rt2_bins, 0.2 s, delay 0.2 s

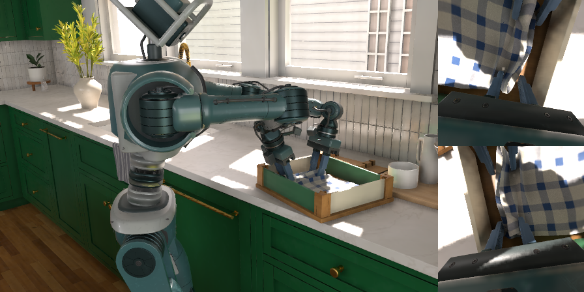R 416 149 43, 34 16 -93, 41 -91 0, 32. L 528 192 40, -26 -9 -96, -40 92 2, 32. Base. Camera 116 -1209 545, 6 96 -27, 100 -7 -4

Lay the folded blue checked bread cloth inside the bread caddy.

0 128 128 137 129 126 128 181 128 128 137 128 127 128 180 128 128 128
